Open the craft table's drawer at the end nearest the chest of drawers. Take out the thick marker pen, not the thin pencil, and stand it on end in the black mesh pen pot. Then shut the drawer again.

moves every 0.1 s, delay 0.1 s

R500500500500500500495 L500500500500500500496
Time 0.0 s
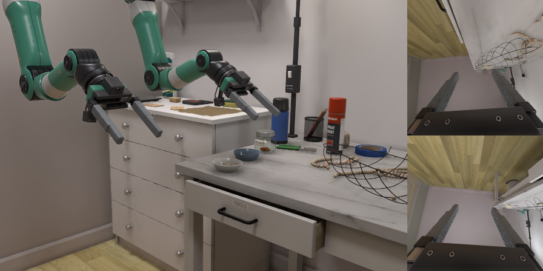C511 R470543444558554439572500569080e393524524 L542543513558554439572500569080e465524593

R498506504502501499500 L496503501
R496514510504503498485 L489507502500501500492
R492527518508505497500 L480514503500502500500
R489537526512507495490 L472519505501503500492
R485545532515509495500 L464524506501503501500
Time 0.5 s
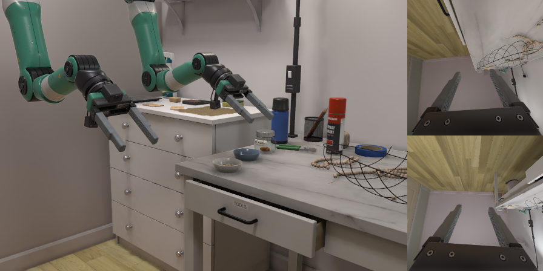C511 R468549448557556440575493566058e391525527 L538546514557554438573500568063e463525595

R484548536517510495490 L459526507502504501492
R483548537517511496500 L457527508503504502500
R483546537518511496490 L457526509503504502492
R483545538518511497500 L457526510503505503500
R483543539518510497493 L456526511504505503494
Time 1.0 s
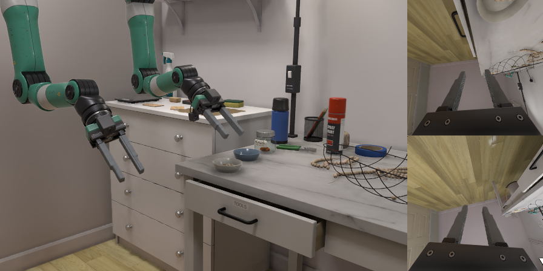C511 R461570464553566447583472548035e384527536 L519558518553557437577499564046e453527605

R482542539518511498500 L456525512504506504500
R482541540518511498500 L456524513504506504500
R482540540518511498500 L456524515504506504500
R481540541518511498500 L456525516504506503500
R481538541517512498500 L459524517504506503500
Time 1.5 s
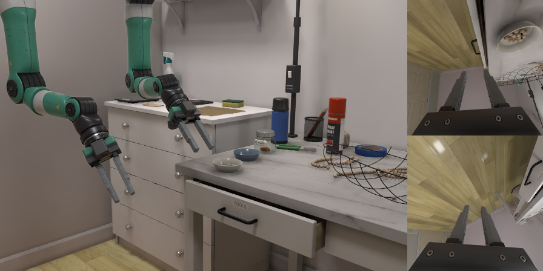C511 R454589482548577458588459524028e377528542 L500569524544564437582499557040e446528616

R482536540517511498500 L464523517504505503500
R484531535514510499500 L471519516503504503500
R488524527511508499500 L479515513503503503500
R492515517507505500500 L487510509
R496507508504502500500 L494505504
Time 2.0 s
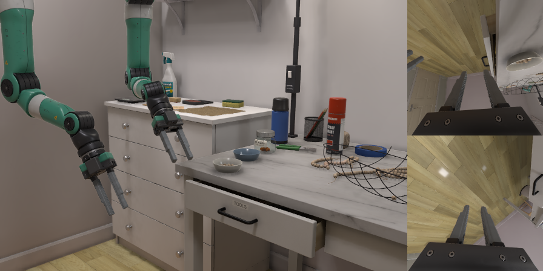C511 R447603498544584468589454500028e371528545 L486578531538569438586500552040e443526626

hold
R500500500
hold
hold
R500497500 L500497500
R500491500e500491500 L500491500e500491500
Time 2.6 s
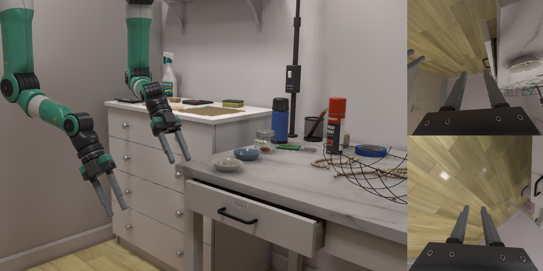C511 R446604499544585470589454498028e371528545 L485579532537569438586500551040e443526627

R500486500e500485500 L500486500e500485500
R500485500e501482500 L500485500e500482500
R500491500 L500491500
hold
L500499500
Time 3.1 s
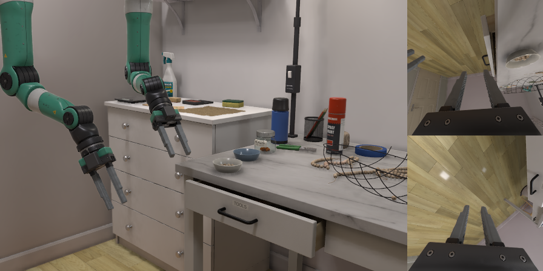C511 R446599499544585470589454498028e371523545 L485574532537569438586500551040e443521627

hold
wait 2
B501499502
B503496509
B507492521
B512487533
